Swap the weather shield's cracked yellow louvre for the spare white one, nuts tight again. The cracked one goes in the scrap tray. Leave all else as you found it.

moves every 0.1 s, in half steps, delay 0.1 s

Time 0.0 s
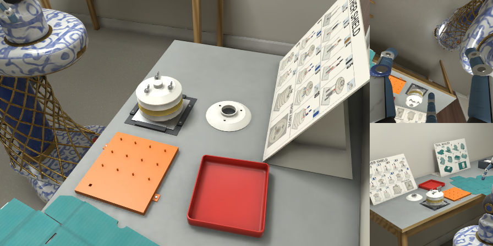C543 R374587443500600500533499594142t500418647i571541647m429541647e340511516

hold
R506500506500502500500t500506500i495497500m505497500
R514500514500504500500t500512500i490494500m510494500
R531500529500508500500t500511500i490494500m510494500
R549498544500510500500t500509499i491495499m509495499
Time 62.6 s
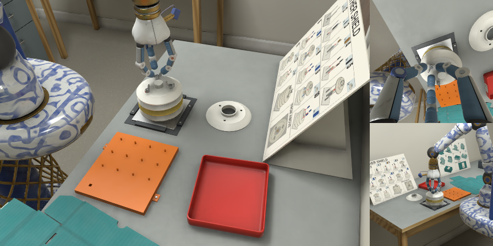C543 R476623438500600500523500403022t500481647i516510647m484509647e413513419

R500500500500620500500
R499500501501620499500
R500500500500612497500
R500498500500576500500
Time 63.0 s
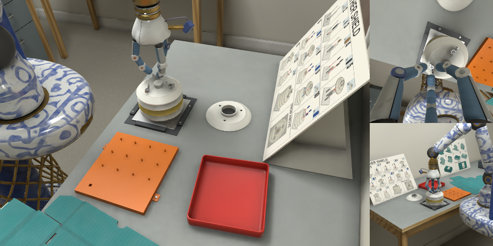C543 R476623438500600500439500421022t500481647i516510647m484509647e412512421

R500498500500538500500
hold
hold
hold
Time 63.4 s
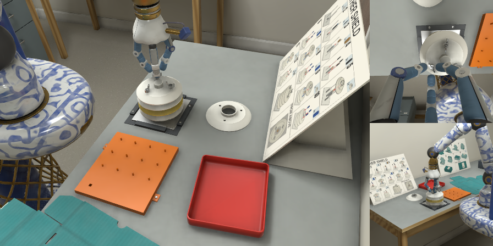C543 R476623438500600500420500440022t500481647i516510647m484509647e412512422

R500510500500492500500
R500518500500484500500t500503500i498498500m503499500
R500516500500486500500t500505500i496497500m505497500
Rt500505500i496498500
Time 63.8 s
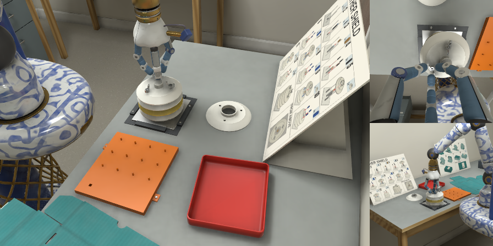C543 R477625438500600500425500434018t500483647i515508646m485509647e413513422

R499504501500498500500t500505500i496498501m505497500
R500502500500490500500i496498501m505497500
R499500499500448500500t500500499i498499500m505497500
R499500499500404500500i500500499m506497499
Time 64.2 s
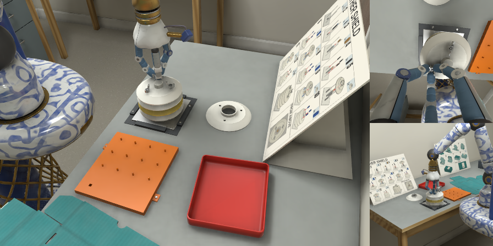C543 R476626438500600500431500428009t500488647i511506648m489505648e414513422

R499500499499384501500t500501500i498499499e504502482
R501500499499380501500t500505499i493496497m508499496
R503500497500378500500t500507497i490494495m510498494
R501500499500378500500t500505498
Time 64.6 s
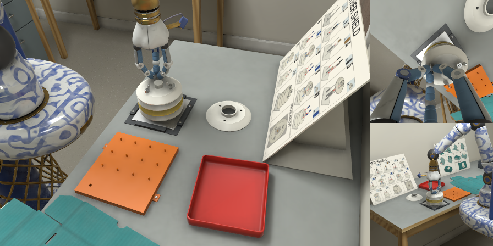C543 R476626438500600500508500400005t500490646i510506647m490502647e414513419

R501500499500378500500m510499495
R501502499499378501500m510499496
R501502499499378501500t500504498i493496496m511499495e507506476
R501502499499378501500t500505498i491495496m512499495
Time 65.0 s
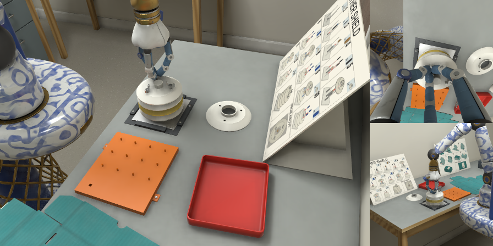C543 R476625437501600500583499445002t500492645i507504645m491500646e415513416

R501502499500378503500t500505497m512499494
R501502499500378503500t500506497i490494495m513498494
R501502499499380501500m513498493e511510466
R501502499499380501500
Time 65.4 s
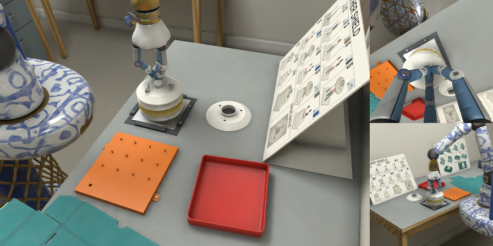C543 R476625437500600500595500531001t500492645i507504646m491500646e416515411

R503502500499378501500
R503502500499378501500
R501504501500378500500
R501504501500378500500e519524451
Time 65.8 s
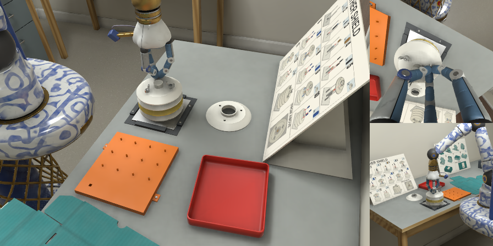C543 R477625437500600500535500594001t500493645i507504646m491500646e418517403

R501502501497380500500
R501504501497380500500
R501504501500378500500e523538444
R501504501500378500500
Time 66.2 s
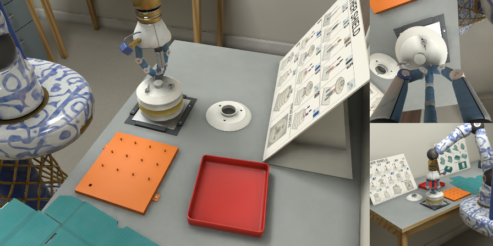C543 R477625438500600500449500586001t500493645i507504646m491500646e422522393

R501504501500378500500
R500504503499386499500m512497493
R501502501499428499500t500501499i495497496m508499496
R501500501500474500500t500494501i503501499m499504499
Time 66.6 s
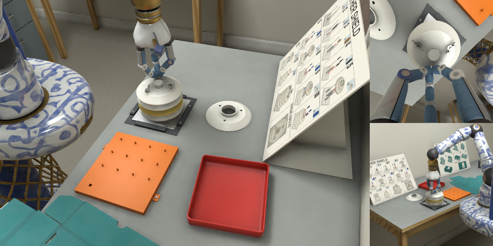C543 R477625438500600500402500520001t500493645i507505646m491500646e426531382

R501494501t500489502i508504501m494508501
R500486500500508500500i509504502m493508501
R499486499500550500500i507503501m494508501e484480515
R499490499501594499500m496506500e477464534
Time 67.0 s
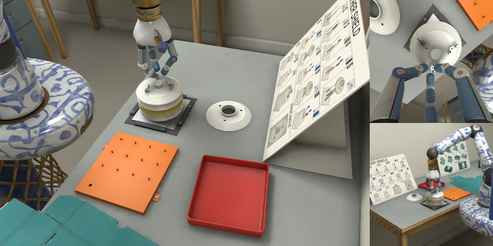C543 R477623438500600500402500521018t500483647i514508647m485507646e426532381

R499496499501616499500i501501500m499502500e476458547
R497498500500620500500
R500500500500620500500m501499500
R500498500500620500500
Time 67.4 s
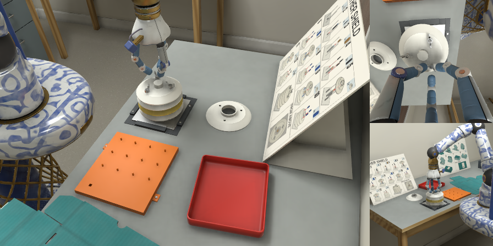C543 R476623438500600500451500587022t500482647i516510647m483510647e421523390

R500498500501620499500
R499498499501620499500
R499500499500620500500
R500500500500620500500e490488535
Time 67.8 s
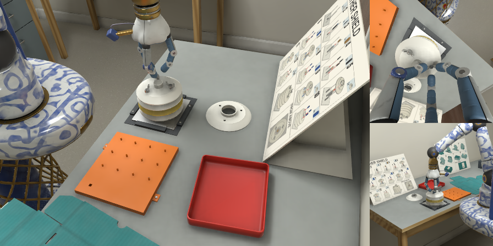C543 R476623438500600500537500593021t500482647i516510647m484509646e417517402

R500498500501620499500
R499498499501620499500
R499500499501620499500
R500500500500620500500
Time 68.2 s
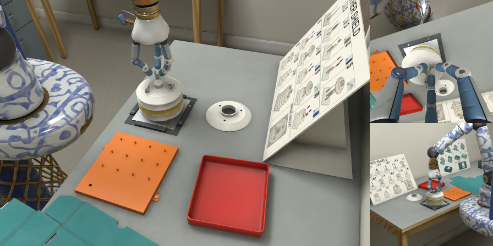C543 R476622438500600500596500529021t500482647i516510647m484509646e414514410

R500500500500620500500
R500500500501620499500
R499498499501620499500
R499498499501620499500
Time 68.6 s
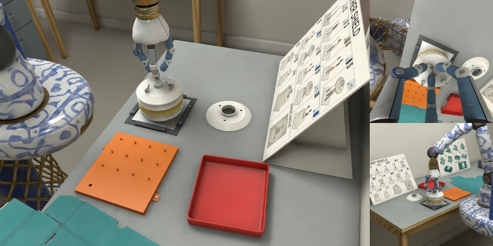C543 R476623438500600500583500444021t500482647i516510647m484509646e413513415

R500500500500620500500
R500500500500620500500e499498507
R499500499500620500500
R499500499501620499500
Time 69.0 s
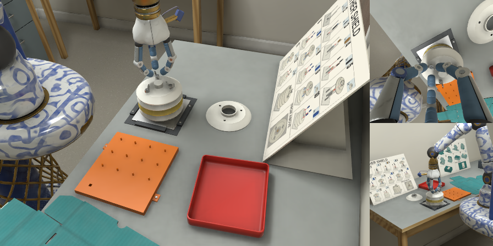C543 R476623437500600500508500400021t500482647i516510647m484509646e413513418

R500500500501620499500
R500500500500614500500
R500498500500578500500
R500498500500536500500
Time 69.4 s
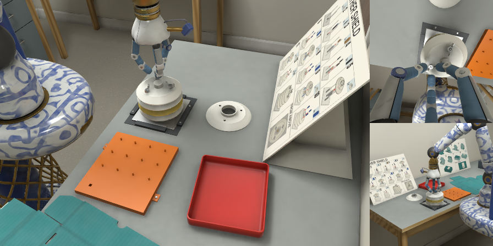C543 R476623437500600500431500427021t500482647i516510647m484509646e412512421

R499500499499512499500
hold
hold
hold
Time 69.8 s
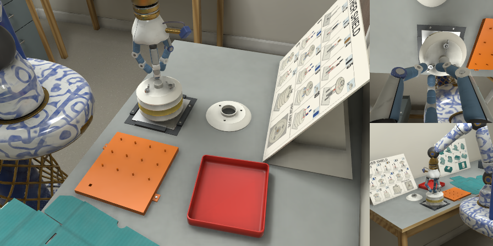C543 R476623437500600500425500434021t500482647i516510647m484509646e412512421

R500508500500518500500
R500518500500534500500t500503500i498498500m502499500
R500516500501526501500t500506500i496497500m504498500
R499508499501508501500m504498500
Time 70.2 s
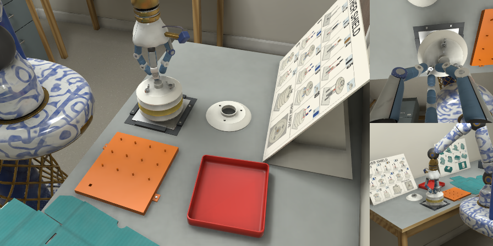C543 R476625437500600500416500446018t500483647i514508646m485509646e413513421

Rt500506500i502501501m504498500
R500502500500490500500t500506500m504497500
R501502499500448500500t500500499m504497500
R500502497500404500500t500499499m504497500
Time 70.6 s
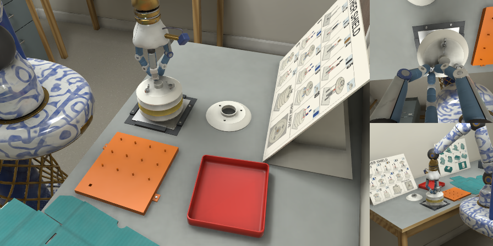C543 R476625437500600500419500441010t500489648i512509646m489506647e413513421

R501502499500382500500m505497500
R504502499500376500500m505498500e507504479
R504502499499376501500t500502499i502497501m502499499
R503500500500376500500t500505498i495494497m505497496
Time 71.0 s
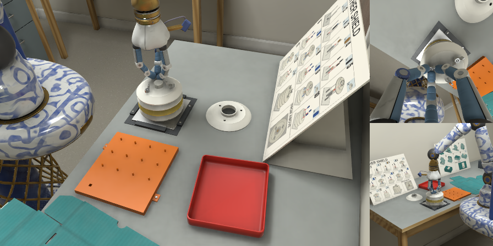C543 R476625437500600500490500400009t500487647i513510646m493504648e414513419

R501502501500376500500t500506497i492493495m506497495
R501502501500376500500m505498497
R501502501499376501500t500505498i493494496e509506475
R501502501499376501500t500505498i496495498m505496497
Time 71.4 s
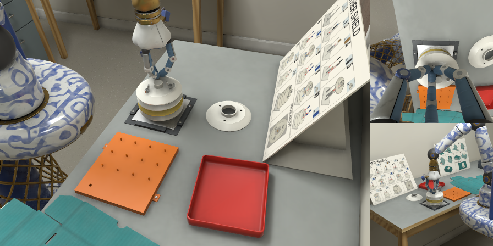C543 R477625437500600500572500431003t500490645i509508644m496503645e415514415

R501502501500378500500t500506498i495494497m507495496
R500502503500378500500
R499502501499378501500t500505498i494494496m508495495e510510468
R499502501499378501500
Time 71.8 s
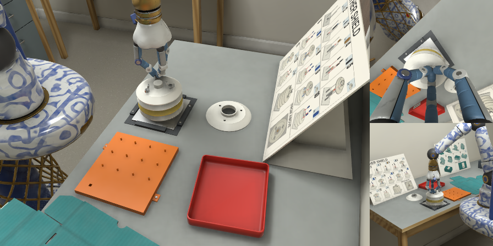C543 R477625437500600500599500514000t500492645i508508645m496503645e416515410

R499502501499378501500
R497502500500378500500e513516456
R497502500500376500500
R499502499499376501500
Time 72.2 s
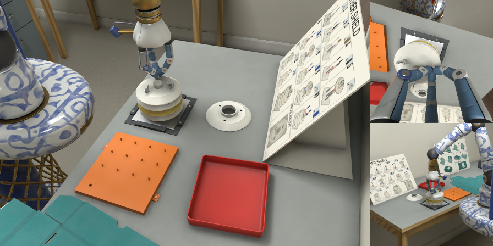C543 R477625438500600500551500586000t500493645i508508644m496503645e418518402

R499504499499378501500
R499504499499378501500e520536441
R497504497499378501500
R499504496499378501500
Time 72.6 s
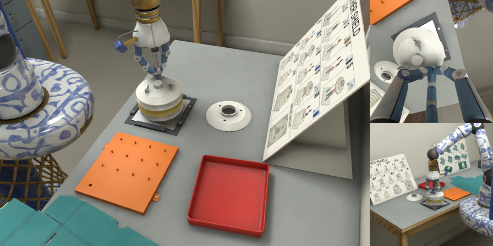C543 R476625438500600500464500593000t500493645i508508644m496503645e422523391

R499504496500378500500
R501504496500386500500m507495495
R501502496499428501500t500500499i498495498m503497497
R503500497499472501500t500494501i504498501m495502500
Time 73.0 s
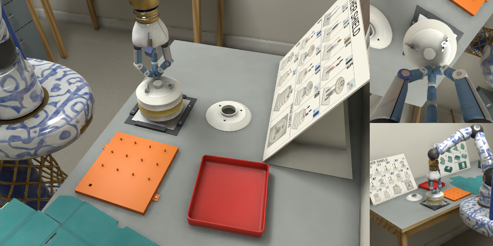C543 R476625438500600500407500537000t500493644i508508644m496504645e426532381

R501494499t500489502i508501502m489505501
R503486500500508500500t500488503i509501502m489506502
R501486499500550500500i509500502e486480514
R501490499500594500500t500498500i506499501e479464532
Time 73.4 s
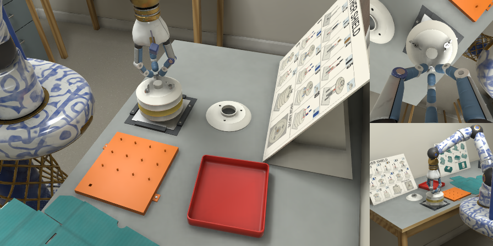C543 R476623438500600500407500538019t500482647i515510646m486508646e426532380

R500496500501616499500i501500500e476456547
R499498501501618499500i499500500
R500498500500618500500i498500500
R500498500500620500500
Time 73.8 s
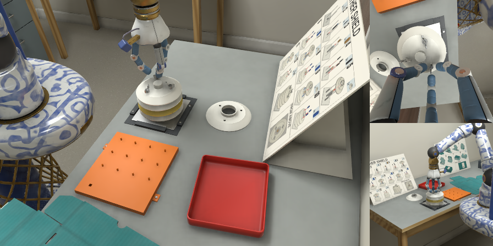C543 R476622437500600500466500594022t500481646i517509647m484510647e421524389

R500500500500620500500
R500500500501620499500
R500498500501618499500e484482541
R500498500501612499500
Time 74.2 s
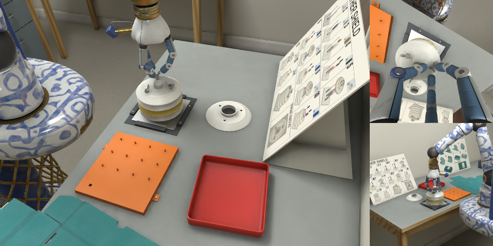C543 R476622438500600500552500585021t500481646i516509647m484510647e417517401

R500498500500576500500
R500500500500536500500
hold
hold
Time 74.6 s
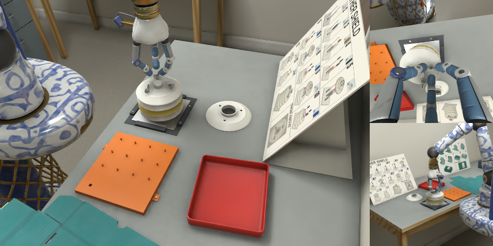C543 R476622438500600500585500552021t500481646i516509647m484510647e415515406

R500498500500500500500
hold
R500502500
R499510501500508500500
R499516501500516500500t500502500i497499500m502498500
R500514500500512500500t500504500i495497500m504497500
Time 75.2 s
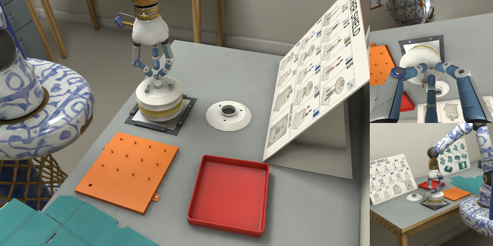C543 R476623438500600500587500550021t500481646i516509647m484510647e416515406

R500508500t500504500m504497500
R499504499500498500500t500504501i495497500m505497500
R500500500500488500500t500499500i495497500m505498500
R500500500500450500500i495497500m501500500
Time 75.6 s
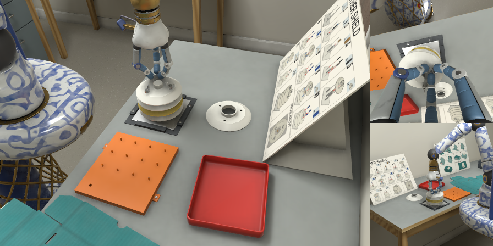C543 R476625438500600500589500546012t500486647i511506647m488507647e417516406

R500500497500410500500i494497499
R500500497500390500500t500502499i497499498m504498498e512518455
R500500497499386501500t500506498i494497496m508495496
R503500497499386501500t500509497i491494494m512493494
